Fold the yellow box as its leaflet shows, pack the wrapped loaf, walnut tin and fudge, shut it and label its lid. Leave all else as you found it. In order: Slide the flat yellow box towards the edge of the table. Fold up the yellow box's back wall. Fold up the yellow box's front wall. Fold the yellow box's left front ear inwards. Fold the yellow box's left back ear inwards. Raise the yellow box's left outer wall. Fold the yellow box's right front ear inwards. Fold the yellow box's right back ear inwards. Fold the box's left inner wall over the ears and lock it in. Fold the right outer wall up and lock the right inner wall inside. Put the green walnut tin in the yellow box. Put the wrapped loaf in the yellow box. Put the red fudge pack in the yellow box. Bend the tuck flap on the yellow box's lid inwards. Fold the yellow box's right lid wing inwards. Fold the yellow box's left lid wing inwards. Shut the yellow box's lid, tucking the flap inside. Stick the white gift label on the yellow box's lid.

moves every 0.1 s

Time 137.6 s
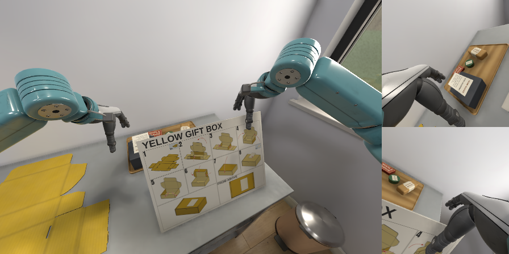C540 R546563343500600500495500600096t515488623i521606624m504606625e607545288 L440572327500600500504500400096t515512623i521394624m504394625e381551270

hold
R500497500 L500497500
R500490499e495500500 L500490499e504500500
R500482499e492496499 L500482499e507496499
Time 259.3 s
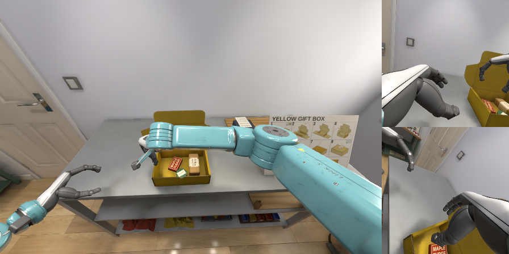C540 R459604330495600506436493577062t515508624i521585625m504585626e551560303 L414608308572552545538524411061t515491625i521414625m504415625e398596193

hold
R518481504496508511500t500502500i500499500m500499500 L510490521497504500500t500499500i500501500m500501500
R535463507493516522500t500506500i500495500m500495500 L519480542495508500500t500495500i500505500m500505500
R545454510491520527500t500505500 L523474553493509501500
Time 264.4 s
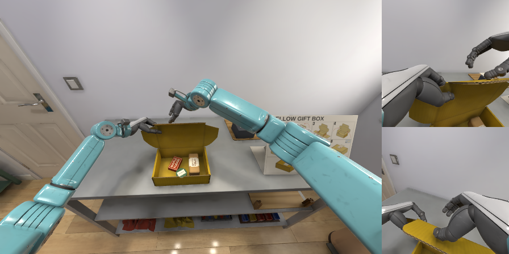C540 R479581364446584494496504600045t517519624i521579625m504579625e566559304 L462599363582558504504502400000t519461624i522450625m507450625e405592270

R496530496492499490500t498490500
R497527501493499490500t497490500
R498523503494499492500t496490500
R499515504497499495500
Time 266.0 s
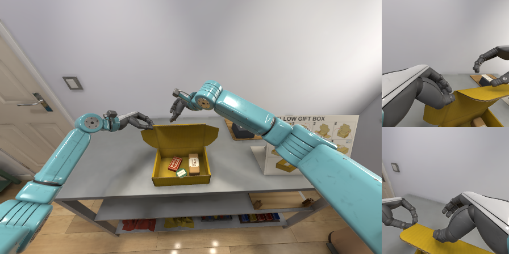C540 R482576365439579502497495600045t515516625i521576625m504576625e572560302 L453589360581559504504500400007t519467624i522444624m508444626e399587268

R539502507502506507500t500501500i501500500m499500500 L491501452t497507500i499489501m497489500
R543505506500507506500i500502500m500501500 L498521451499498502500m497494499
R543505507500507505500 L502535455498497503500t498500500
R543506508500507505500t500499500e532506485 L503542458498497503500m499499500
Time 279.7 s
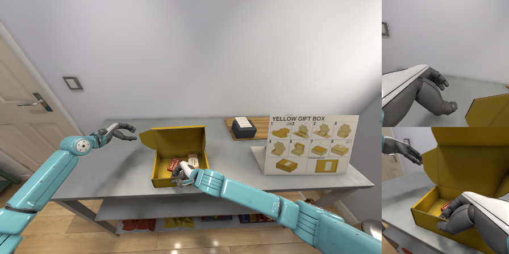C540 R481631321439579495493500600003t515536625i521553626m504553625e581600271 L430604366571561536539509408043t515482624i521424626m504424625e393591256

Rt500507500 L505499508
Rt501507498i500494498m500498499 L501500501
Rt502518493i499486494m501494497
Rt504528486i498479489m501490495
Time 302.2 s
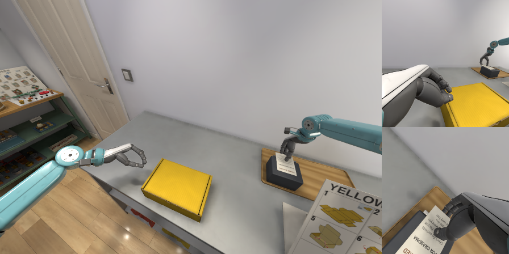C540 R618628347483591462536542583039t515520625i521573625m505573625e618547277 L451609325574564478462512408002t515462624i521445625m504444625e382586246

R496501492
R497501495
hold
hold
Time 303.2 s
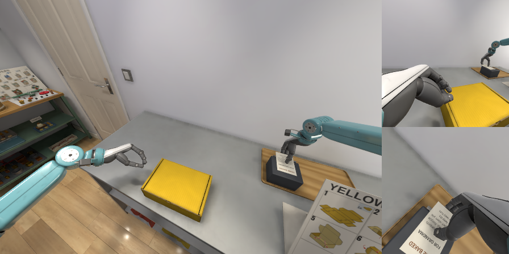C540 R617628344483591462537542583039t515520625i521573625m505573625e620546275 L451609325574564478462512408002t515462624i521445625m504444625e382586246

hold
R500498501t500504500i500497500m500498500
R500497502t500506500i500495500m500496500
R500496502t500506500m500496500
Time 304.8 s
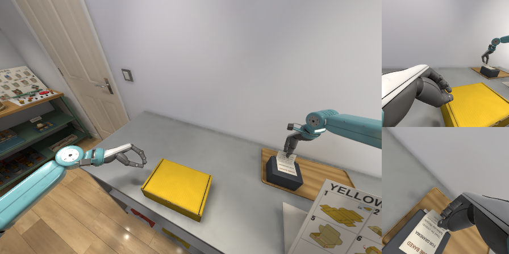C540 R618622346483591462537542583000t516540625i522554626m504554625e620543275 L451609325574564478462512408002t515462624i521445625m504444625e382586246

Rt500504498i499496498m500500499
Rt500510496i499494497m500499498
Rt501515494i499491496m500498498
Ri499490496
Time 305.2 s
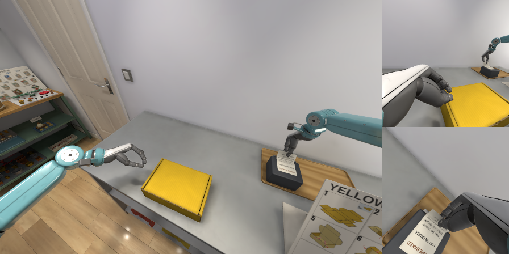C540 R618621346483591462537542583000t515542624i521553626m504554624e620543276 L451609325574564478462512408002t515462624i521445625m504444625e382586246

R499496498
R498489495
R496483492
R496482490
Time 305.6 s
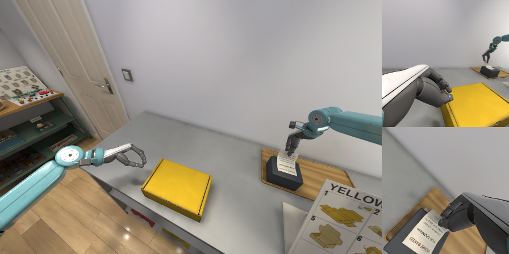C540 R617618344483591462537542583000t515542624i521553626m504554625e622541273 L451609325574564478462512408002t515462624i521445625m504444625e382586246

R495481489
R495481489
R495480488499500501500
R495478488498500501500
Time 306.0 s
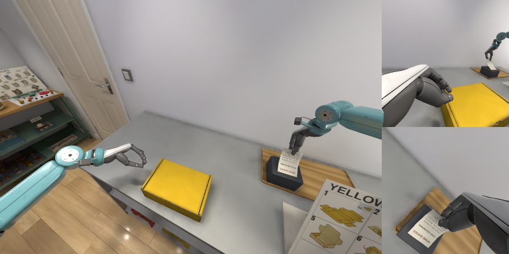C540 R615609339483591462537542583000t515542624i521552625m504554625e625538267 L451609325574564478462512408002t515462624i521445625m504444625e382586246

R494475489496500502500
R493473491495500502500
R486477491494499502500
R475484491495499502500
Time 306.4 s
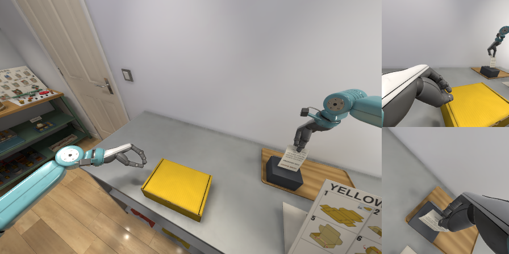C540 R611599335481588456535548580000t515542624i521552625m504554625e626536265 L451609325574564478462512408002t515462624i521445625m504444625e382586246

R464491492
R456497492498500501500e496494508
R452500492498500501500e494494511
R451500492e492495513
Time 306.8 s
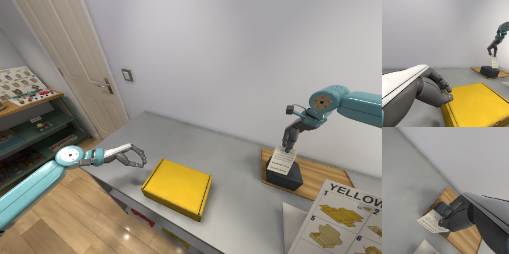C540 R594597332480586453534551579000t515542624i521552625m504554625e625534268 L451609325574564478462512408002t515462624i521445625m504444625e382586246

R452500492498500501500e491496514
R452500492e489496517
R451501492e485495518
R451500492499499501500
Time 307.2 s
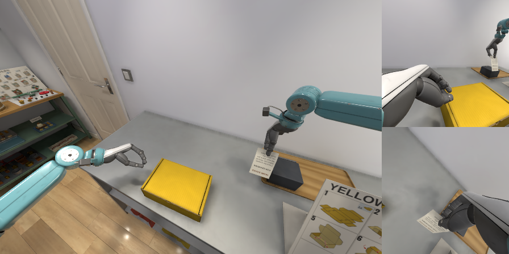C540 R573597328479585452534552578000t515542624i521552625m504554625e620532275 L451609325574564478462512408002t515462624i521445625m504444625e382585246

R452499492
R452500492498500501500
R451501492
R451501492499500501500e474495524
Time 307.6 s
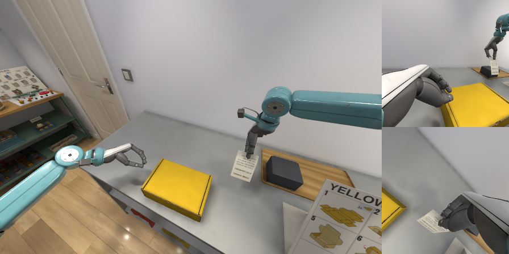C540 R553596325479584450533554577000t515542624i521552625m504554625e612530284 L451608325574564478462512408002t515462624i521445625m504444625e382585246

R452500492499500501500e473494522
R452499492499500501500e470495522
R452500492499499501500e468498521
R452500492e466499520
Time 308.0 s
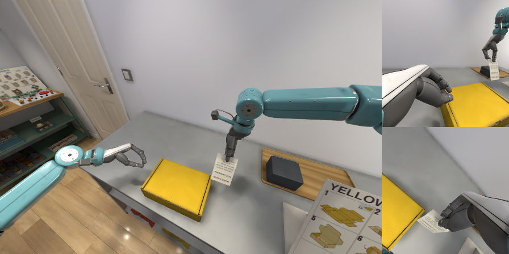C540 R532596321479583449532556577000t515542624i521552625m504554625e599528294 L451608325574564478462512408002t515462624i521445625m504444625e382585246

R452500492499500501500e463499519
R452501491498500501500e462500517
R451500491e460500515
R451500492e458501513
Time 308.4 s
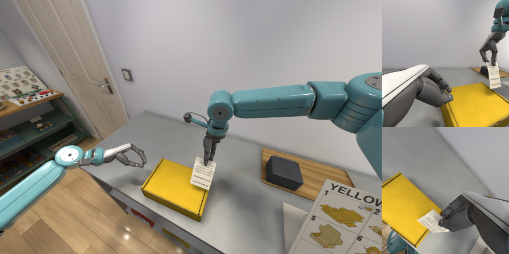C540 R511597318478582447531558576000t515542624i521552625m504554625e583528301 L451609325574564478462512408002t515462624i521445625m504444625e382585246

R452500492499500501500e459500510
R452500492e457503508
R462500494e466504505
R481500497e482502502
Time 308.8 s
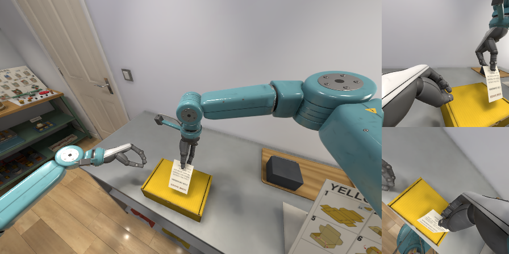C540 R492596315478581446531558575000t515542624i521552625m504554625e566529305 L451609325574564478462512408002t515462624i521445625m504444625e382585246

Re497499500
hold
hold
R500511501
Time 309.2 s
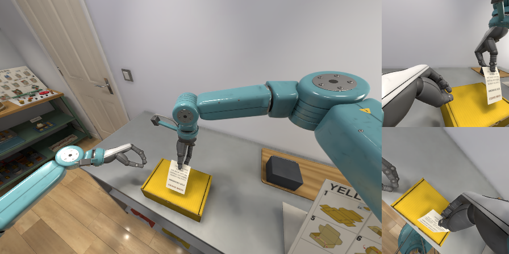C540 R491597315478581446531558575000t515542624i521552625m504554625e565529305 L451609325574564478462512408002t515462624i521445625m504444625e382586246

R500523501
R500528502
R501525504 L503501499
R503521508500499500500 L518504491
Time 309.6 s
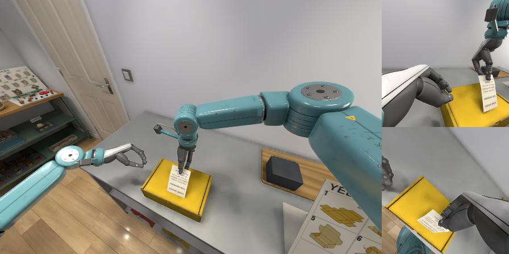C540 R491607315478581446531559575000t515542624i521552625m504554625e564535306 L451609325574564478462512408002t515462624i521445625m504444625e382586246

R504517511 L535508482
R505516512500500500500 L543510478
R505516512 L544509478
R504517510 L544510478
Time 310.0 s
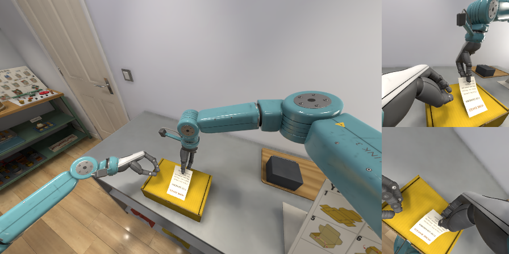C540 R493614320478581445531559575000t515542624i521552625m504554625e564540306 L467613317574564478462512408002t515462624i521445625m504444625e385589244

R503518508 L544510478
R503518506 L543510478
R502516505e497506500 L539511480
R501511502 L525513487
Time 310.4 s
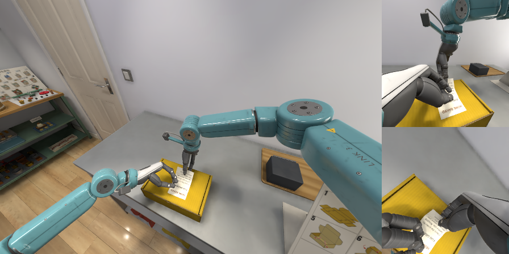C540 R494621323478581445530559575000t515542624i521552625m504554625e563544306 L485617307574564478462512408002t515462624i521445625m504444625e391596243

L511516494
L503517499
L500516500
L500514500
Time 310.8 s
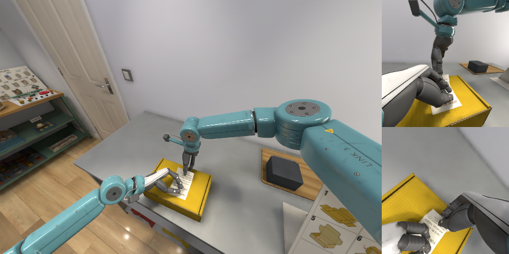C540 R495622323478581446530559575000t515542624i521552625m504554625e563544306 L488623306574564478462512408002t515462624i521445625m504444625e394599241

Rm501496498 L500511500
L499511500
L499513499
L499513499
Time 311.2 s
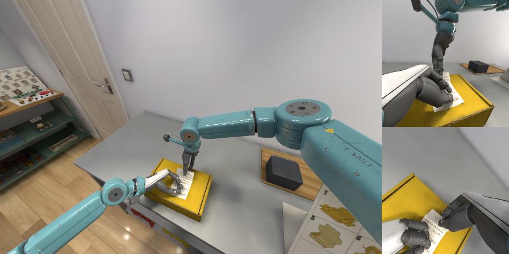C540 R495622323478581446530559575000t515542624i521552626m504554624e563544306 L488625307575563479463514408000t515462624i521445625m505449622e394599241

Lm499494504
hold
Lm499491506
Lm499490507
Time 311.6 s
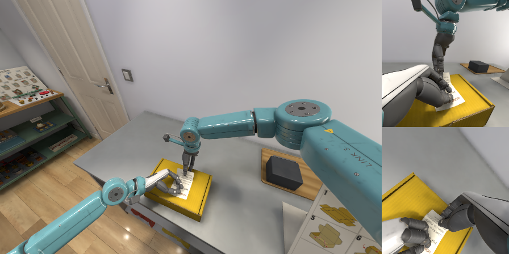C540 R495623323478581446530559575000t515542624i521552626m504554624e563544306 L488625307575563479463514408000t515462624i521445625m505450621e394599242

Rt501506498i500495498m500498499 Lm499489507
Rt500501500i500499500m500499500 Lm499488508
Rt500499500i500501500m500501500 Lm498487508
Rt500499500i500502500m500502500 Lm498486509
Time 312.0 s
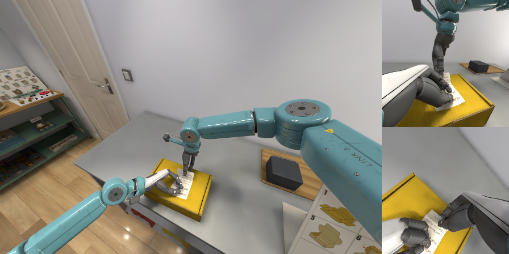C540 R495622323478581446530558575000t515541625i521553626m504554625e563544306 L488625307575563479463514408000t515462624i521445625m505450621e394599242

Rt500498500i500503500m500503500 Lm498484509
Rt500497500i500503500m500503500 Lm498483510
Rt500491500i500510500m500509500 Lm498482510
Rt500489500i500513499m500510500 Lm498481510
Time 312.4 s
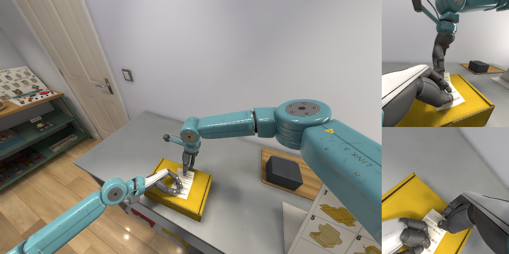C540 R495622323478581446530559575007t515537625i521558626m504560625e563544306 L488625307575563479463514408000t515462624i521445625m504449623e394599242

Ri500513499 Lm498480509
Ri500509499m500504501 Lm498479509
Ri500505499m500502500 Lm498478509
Ri500498500
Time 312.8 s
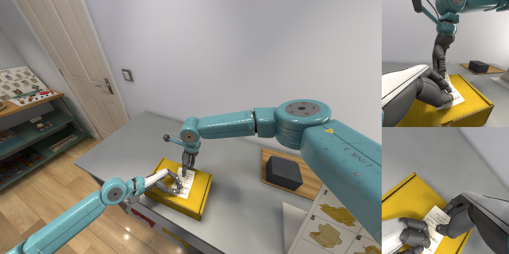C540 R495622323478581446530559575026t515528625i521571624m504568626e563544306 L488625307575563479463514408001t515462624i521445625m504447624e394599242

R500500502i500495501m500501500 Lm498478508
Ri500495501 L502514498
Rm500499500 Lm497477508
Rm500497500
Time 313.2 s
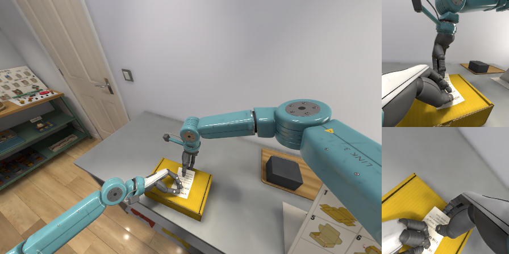C540 R495622324478581446531558575025t515528625i521566625m504569625e563544306 L488625307575563479463514408001t515462624i521445625m504447624e394599242

R501501503 Lm497476509
R502501504m500498500
R502500505m500499500 Lm497475508
R503500507
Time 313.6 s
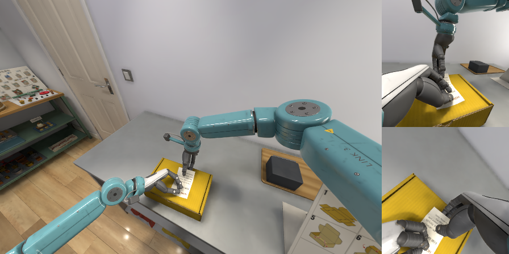C540 R495622325478581446531558575023t515528625i521566625m504566625e563544306 L488625307575563479463514408001t515462624i521445625m504447624e394599242

R504500509 Lm497475509
R504500511 Lm497475509
R504499511
R504499510 Lm496475508
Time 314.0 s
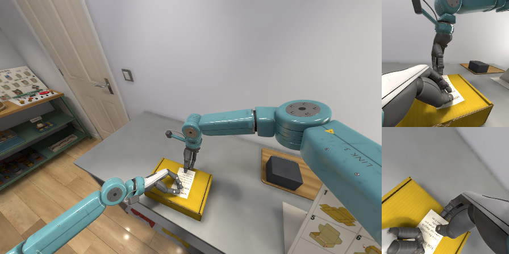C540 R496622328478581446530559575023t515528625i521566625m504566625e563545306 L488625307575563479463514408001t515462624i521445625m504446625e394599242

R503500508
R502501505 Lm496474508
hold
hold
hold
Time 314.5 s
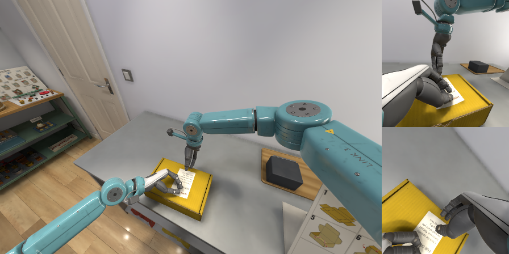C540 R497621330478581446530558575023t515528625i521566625m504566625e563545306 L488625307575563479463514408002t515462624i521445625m504445625e394599242

Lm497475508
R501502503
hold
hold
hold
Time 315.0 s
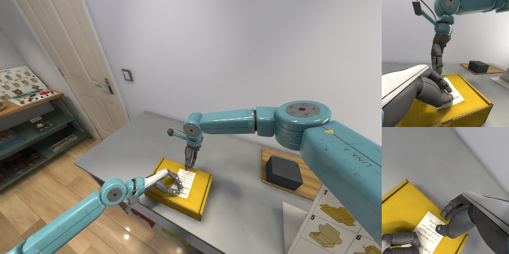C540 R497622330478581446531558575023t515528625i521566625m504566625e563545306 L488625307575563479463514408002t515462624i521445625m504445625e394599242

R514492499t500496500i500504500m500504500
R529484495t500490500i500510500m500510500 L502512499
R539481489t500485500i500515500m500515500 L503501501
R540483483t500484500i500516500m500516500e544482491 L505490505499500501500m497477508
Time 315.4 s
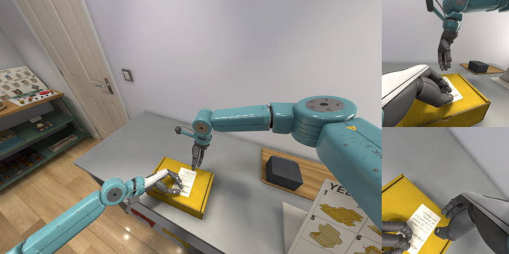C540 R507616327478581446531558575041t515519625i521575625m504575626e574541305 L488624307574564479462513408007t515462624i521445625m504434629e394599242

R541483477e546482487 L508490515503500499500m498488503
R543484471e547485483 L510495522508500497500m501507498
R544485468e546486479 L507506516508500497500m502520494
R544486468 L503512507506500497500m502519494
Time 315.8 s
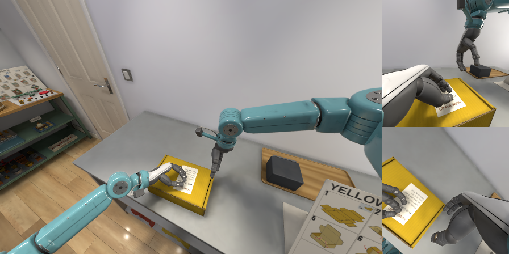C540 R525609315478581446530558575062t515509625i521585625m504586625e594534297 L491622313576563484463521410009t515462624i521445625m503431630e398600245

R543486469 L500511501m501513495
R541488471
R526492482 L500496500m500504498
R509497494 L500489503499500501500m500505498
